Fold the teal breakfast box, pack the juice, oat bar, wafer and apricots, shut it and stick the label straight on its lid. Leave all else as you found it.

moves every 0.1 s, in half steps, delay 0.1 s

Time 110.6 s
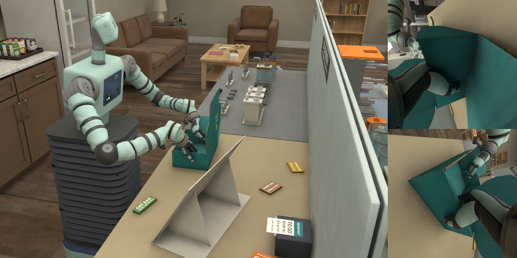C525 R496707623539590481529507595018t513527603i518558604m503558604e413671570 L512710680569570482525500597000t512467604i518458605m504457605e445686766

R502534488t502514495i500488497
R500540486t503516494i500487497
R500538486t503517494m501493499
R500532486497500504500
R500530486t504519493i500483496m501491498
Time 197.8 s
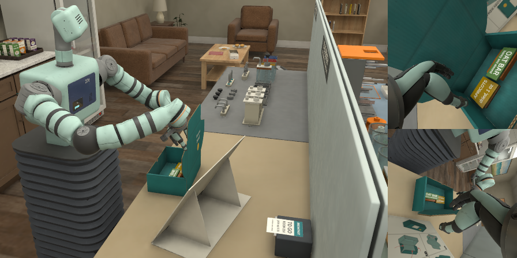C525 R485654555537591516451505587044t513511605i518568605m504568606e415627512 L484680620506600502416504554063t513498605i517422605m504423605e444663698

L506456537508564489500t500493500i500505500m500504500
L506456537508564489500t500503500i500499500m500501500
L506456537506564489500t500501500i500501500m500502500e495454548
L506456537505564491500e494458540
L506456537505564491500t500499500i500502500m500502500e499460530
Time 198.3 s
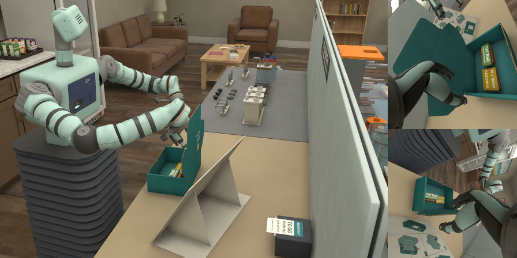C525 R485654555537591516451505587044t513511605i518568605m504568606e415627512 L486669630519598501463506593056t513495605i517426605m504426605e445649715

L506456537506564489500t500496500i500503500e503462523
L509458536506564489500t500499500i500502500m500502500e506468513
L513460532506564489500t500499500i500502500e512472500
L518464527506564489500t500493500i500505500m500503500e520478489
L525470520504564488500t500501500i500501500m500501500e530484476
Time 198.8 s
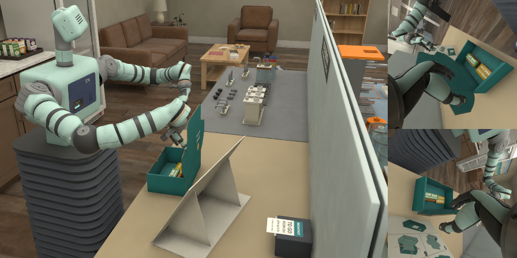C525 R485654555537591516451505587044t513511605i518568605m504568606e415627512 L490658639528596492523501597051t513493605i517429605m504428605e445639721

L533476511500564490500t500495500i500504500m500502500e538490463
L544484501498564490500t500500499i501500500m500502500
L552492492498562490500t500496499i500503500m500501500
L549496487497554491500t500500499i500501500m500502500
L538498488497542493500t500501500i500501500
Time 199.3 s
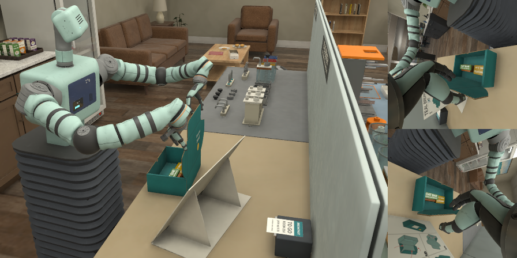C525 R485654555537592516451505587044t513511605i518568605m504568606e415627512 L502654640527592473575498566044t513488604i518433605m504431605e455635710

L519496493499524496500i500499500
L504496499
hold
L496498501500498498500
L498498500
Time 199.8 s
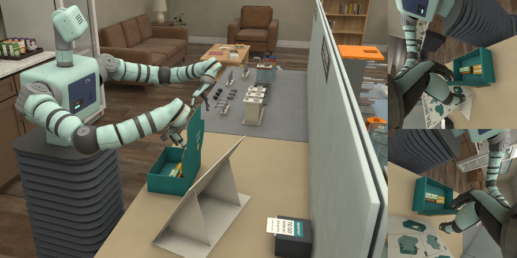C525 R485654555537591516451505587044t513511605i518568605m504568606e414627512 L506654638524591467584497554045t513489604i518432605m504432605e460633703

hold
hold
hold
R500516500501500504500t500501500i500499500m500499500 L500516502501500504500t500497500i500502500m500501500
R504534501504502511500t500503500i500497500m500497500 L502534502503500509500t500492500i500505500m500502500
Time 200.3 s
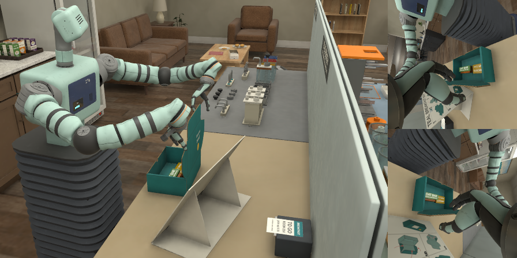C525 R485655555537592516451505587044t513511605i518568605m504568606e414627512 L506654638524591468584497555045t513489604i518432605m504432605e460633703

R504536503i500498500m500498500 L502536502503500509500t500496500i500504500m500504500
R500532502502500502500t500509499i500494499m500497499 L500530500t500495500i500504500m500503500
R496528499t500504500i500496500m500496500 L496526499t500499500
R494524499t500503500i500497500m500498500 L494526499t500496500i500505500m500505500
R494524499t501508498i500494499m500495499 L494526499
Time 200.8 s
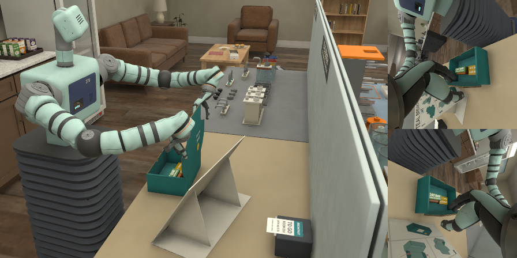C525 R486665555532593518451500587032t513518604i518562605m504563605e416631515 L507664639520593469584500554034t513483604i518438605m504436605e460637701

R496524499t500504500i500496500m500496500 L496522501t500496500i500505500m500505500
R498514500t500503500i500496500m500495500 L498512500t500496500i500505500m500505500
Rt499501501i500497501m500496501 Li500505500m500505500
Rt500503500i500496500m500495500 Lt500496500i500506500m500505500
Rt500504500i500495500m500495500 Lt500496500i500506500m500505500
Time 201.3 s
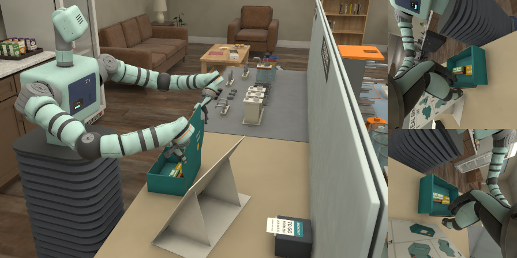C525 R486669555532593518451500587022t513522604i518556605m504557606e415634515 L507669639520593469584500554021t513478604i518446605m504444605e459640700

Rt500504500i500495500m500494500 Lt500496500i500506500m500505500
Rt500503500i500495500m499499500 Lt500498500i500506500m500503500
Rt500498500i500495500 Lt500501500i500506500m500500499
Ri500495500 Li500506500
Ri500495500 Lt500493498i500504498m500503499
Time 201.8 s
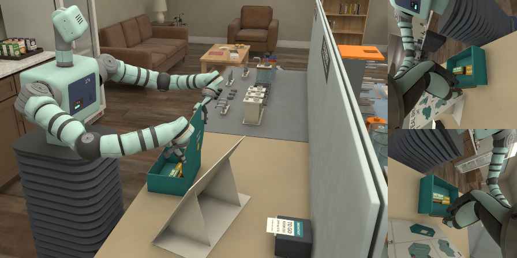C525 R486669555532593518451500587015t512524605i518549605m503555606e415634515 L506669639520593469584500554014t513477605i518454606m504447605e459640700

Ri500494500 Lt501485496i499507496m500506499
Rt500503499i500497499m500498499 Lt502479493i499510494m500508498
Rt501510498i500495498m501496499 Lm500510497
Rt501515496i499494496m501494498 L498496500m500510495
R492498501500502500500t501515496i499494497m500493498 L494496501500496500500i500508496m500510495
